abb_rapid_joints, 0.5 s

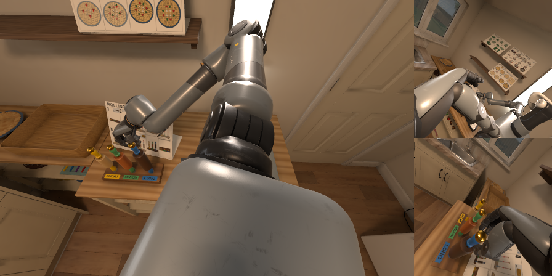R joints 18 98 -51 133 31 -37 70, 478 -297 321, 0 1 -100, 99 12 0, 34, tips 17 21 124, 26 72 124, 6 72 124, -13 40 65. L joints 16 60 68 114 -38 102 -105, 169 294 835, -27 -93 -24, -96 28 -1, 96, tips 17 13 122, 29 -106 123, 6 -107 125, -18 -107 121. Torso joints 869. Base. Head -71 54. Camera 73 -69 835, 19 -56 -81, -95 -32 0
T_ROB_R: MoveAbsJ [18.0,98.5,-51.4,133.3,31.3,-36.9,69.7], vmax, fine, tool0;
T_ROB_R: g_MoveTo 34.0;
T_ROB_R: Set_thumb [17.1,21.3,123.5];
T_ROB_R: Set_index [25.8,71.6,124.4];
T_ROB_R: Set_middle [5.6,71.9,124.3];
T_ROB_R: Set_ring [-13.1,39.9,65.4];
T_ROB_L: MoveAbsJ [16.0,60.0,68.0,113.9,-38.2,101.8,-104.9], vmax, fine, tool0;
T_ROB_L: g_MoveTo 96.0;
T_ROB_L: Set_thumb [16.9,12.7,121.9];
T_ROB_L: Set_index [29.1,-106.0,123.5];
T_ROB_L: Set_middle [5.6,-106.9,124.6];
T_ROB_L: Set_ring [-18.0,-107.0,121.0];
Set_torso [869.4];
Set_base [0.0,0.0,0.0];
Set_head [-71.4,54.0];

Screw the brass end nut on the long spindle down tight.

T_ROB_R: MoveAbsJ [17.9,98.1,-51.3,133.5,30.7,-37.8,70.6], vmax, fine, tool0;
T_ROB_R: g_MoveTo 13.7;
T_ROB_R: Set_thumb [17.1,30.5,123.5];
T_ROB_R: Set_index [25.1,63.7,124.5];
T_ROB_R: Set_middle [5.6,64.1,124.4];
T_ROB_R: Set_ring [-13.1,40.6,66.7];
T_ROB_L: Set_thumb [16.8,12.6,122.0];
Set_base [0.0,-0.1,0.0];
Set_head [-71.3,53.9];
